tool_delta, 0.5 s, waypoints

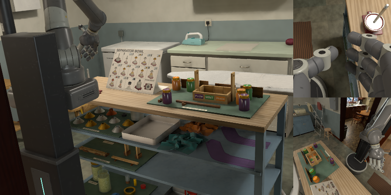R -399 327 1895, -47 77 44, 69 0 72, 14, tips 0 -19 176, 30 17 178, 0 17 178, -30 17 178. Base. Camera 645, -2 31 95, 100 8 0

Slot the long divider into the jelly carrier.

R499501500500500500501t500500500i500501500m500501500r500501500 B503500427
